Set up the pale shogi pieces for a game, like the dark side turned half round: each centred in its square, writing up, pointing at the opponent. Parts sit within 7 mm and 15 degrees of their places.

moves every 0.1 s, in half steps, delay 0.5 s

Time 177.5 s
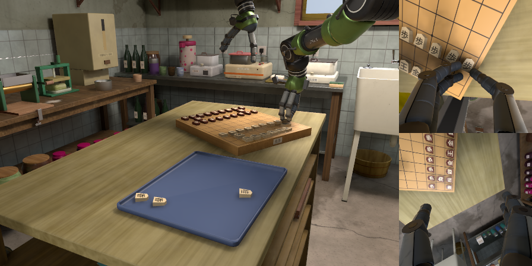C518 R538524573478596515430474566126t500425646i512574647m488574647e607450526 L577574524481597488559521578012t500516645i512484647m488489646e596485438

Li500503499
Lt500499500i500501500
L500498497500498500500t500501500i500499500m500499500
L500496497t500502500i500498500m500497500
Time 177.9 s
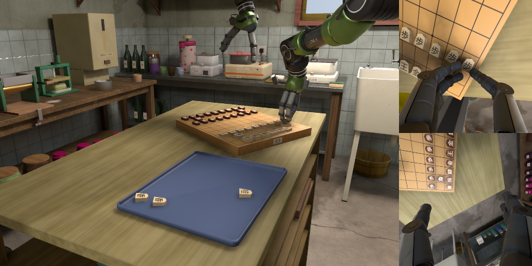C518 R538524573478596515430474566126t500425646i512574647m488574647e607450526 L577574523481597488559521578012t500516645i512484647m488489646e596485438

L500486497t500504500i500497500m500496500
L499474496500502500500t500505500i500496500m500495500
L495464486m500493501
L485462476m500493501
L470472457502500499500
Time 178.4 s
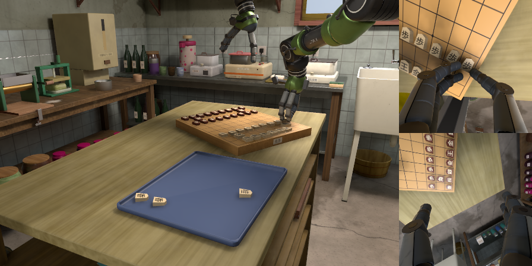C518 R537524573478596515430474566126t500425646i512574647m488574647e607450526 L577574523481597488559521578013t500516645i512484647m488489646e596485438

L454486439t500501500
L435496414503498498500i500500499
L422500396503498498500
L412500383505496496500
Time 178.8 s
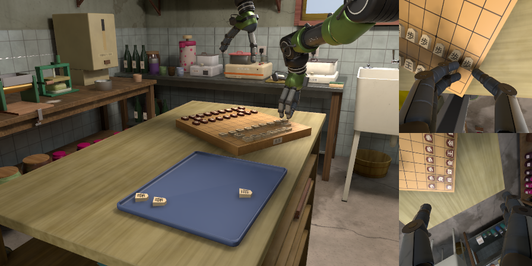C518 R538524573478596515430474566126t500425646i512574647m488574647e607450526 L576571523481597488559521578022t500521645i512480647m488484646e597486436

L408500377503494498500
L405500374503492498500
L402500373503490498500
L402500373503488498500
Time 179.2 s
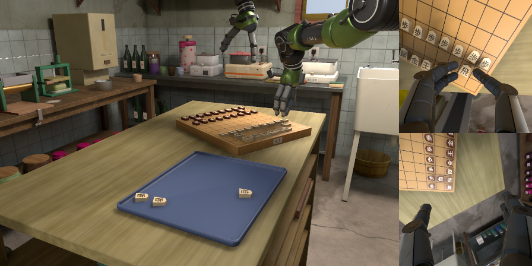C518 R538524573478596515430474566126t500425646i512574647m488574647e607450526 L569568514482598489559520578026t500522645i512479647m488479647e596491426

L402500373503486498500
L404500372503486498500
L404500372503486498500
L402498373503484498500
